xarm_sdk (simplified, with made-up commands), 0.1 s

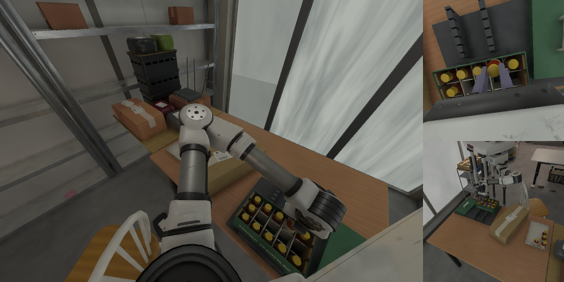R 319 -369 137, 14 -29 -95, -89 -45 1, 24. Base. Head -21 41. Camera 249 -30 668, 70 -26 -66, -35 -94 0
arm.set_servo_cartesian([318.9, -369.4, 137.4, 179.6, -18.9, -63.1])
arm.set_gripper_position(184)
base.move(0.0, 0.0, 0.0)
head.move(-20.5, 41.3)

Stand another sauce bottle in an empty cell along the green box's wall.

arm.set_servo_cartesian([318.0, -369.1, 108.1, 179.6, -19.0, -63.1])
arm.set_gripper_position(154)
base.move(-0.2, 0.1, 0.0)
head.move(-20.4, 41.4)
